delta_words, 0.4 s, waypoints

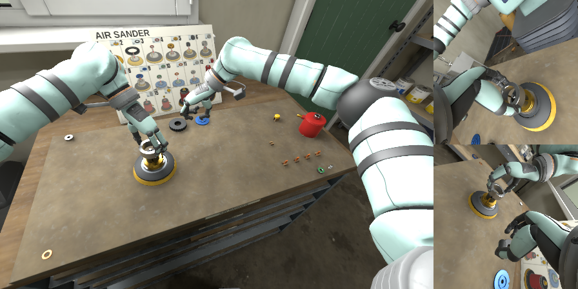R -32 357 418, 0 100 0, -98 0 -18, 9, tips 14 25 91, 15 55 92, 5 37 62. L -144 364 307, 0 100 -1, -89 1 45, 48, tips 13 -8 104, 20 -68 105, 5 -69 105. Base. Head -21 36. Camera 477, 6 74 67, 100 -8 0

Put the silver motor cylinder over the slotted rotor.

R right 0 close 1t500499500i499500500m500499500 L down 2 tipaway 0 close 14t500485499i499507500m500507499 B500500500
